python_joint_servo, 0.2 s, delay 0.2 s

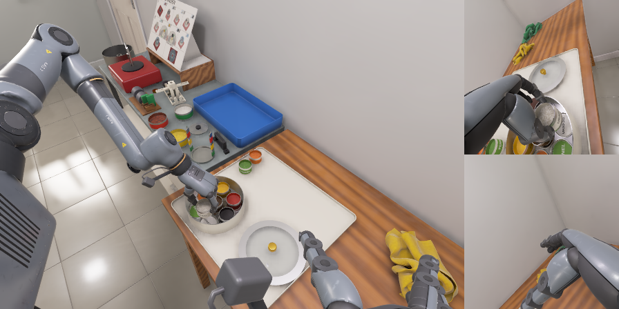R joints 28 66 -4 127 -128 61 -73, 562 -125 1261, 49 76 -43, 84 -55 -1, 96, tips 17 -13 122, 29 106 123, 6 107 125, -18 107 121. L joints 28 99 -75 137 15 -24 62, 403 237 910, -1 1 -100, -85 52 2, 28, tips 16 -15 123, 26 -73 125, 6 -45 63, -14 -42 57. Torso joints 727. Base. Camera 411 -214 1543, 13 70 -70, 97 -23 -5
right.servo_j([0.490, 1.152, -0.063, 2.210, -2.239, 1.066, -1.268])
right.gripper.move(0.096)
right.move_thumb(0.017, -0.013, 0.122)
right.move_index(0.029, 0.106, 0.123)
right.move_middle(0.006, 0.107, 0.125)
right.move_ring(-0.018, 0.107, 0.121)
left.servo_j([0.482, 1.724, -1.314, 2.397, 0.255, -0.422, 1.084])
left.gripper.move(0.028)
left.move_thumb(0.016, -0.015, 0.123)
left.move_index(0.026, -0.073, 0.125)
left.move_middle(0.006, -0.045, 0.063)
left.move_ring(-0.014, -0.042, 0.057)
torso.move(0.727)
base.move(0.000, 0.000, 0.000)

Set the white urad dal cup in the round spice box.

right.servo_j([0.487, 1.153, -0.061, 2.211, -2.238, 1.066, -1.268])
left.servo_j([0.397, 1.578, -1.306, 2.259, 0.131, -0.417, 1.120])
left.gripper.move(0.013)
left.move_thumb(0.020, -0.027, 0.122)
left.move_index(0.025, -0.060, 0.122)
left.move_ring(-0.013, -0.043, 0.057)
